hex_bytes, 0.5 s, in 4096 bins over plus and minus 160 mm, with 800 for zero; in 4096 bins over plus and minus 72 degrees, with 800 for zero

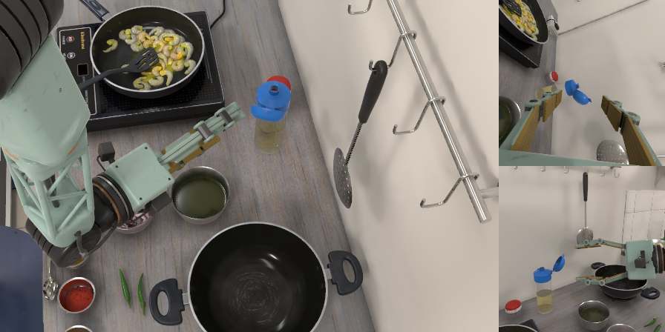R -28 915 622, 68 19 71, 40 -90 -15, 104. Camera 1161, 3 86 51, 100 -3 0

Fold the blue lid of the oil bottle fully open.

done
